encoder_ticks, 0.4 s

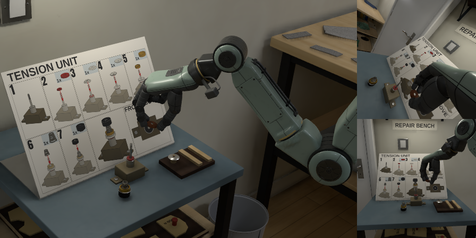R joints -63 14 121 4 -86 -7, 305 523 138, 11 18 -98, 31 93 20, 22, tips 19 34 149, 30 75 150, 9 75 149, -14 50 73. Torso joints 648. Base. Camera -924 693 850, 86 -16 -49, -14 -99 8
1326,2206,3421,2092,1070,1968,22,19,34,149,30,75,150,9,75,149,-14,50,73,648,0,0,2048

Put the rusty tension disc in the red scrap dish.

1525,2080,3486,2316,1241,1709,7,19,40,148,30,73,149,9,73,149,-14,50,71,648,0,0,2048
